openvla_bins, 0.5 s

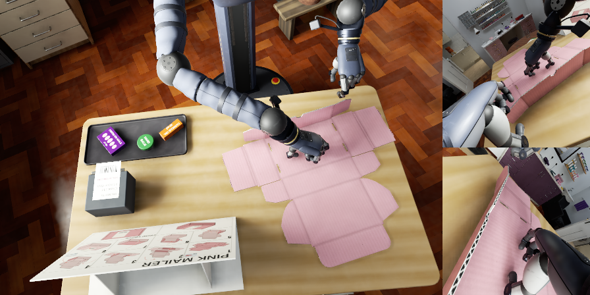R 260 27 1015, 12 59 80, 99 -9 -8, 30, tips 16 16 107, 16 77 107, 6 44 74, -10 40 66, -21 39 59. L 348 -178 1014, -4 59 81, -10 -81 58, 29, tips 16 -17 107, 16 -77 108, 6 -44 74, -10 -40 66, -21 -39 60. Camera 943, -10 -44 -89

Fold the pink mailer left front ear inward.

128 128 128 128 128 128 90 127 128 128 128 128 128 128 128 128 128 128 128 128 128 128 142 133 186 131 139 142 76 128 128 128 128 128 128 128 128 128 128 128 128 128 128 128
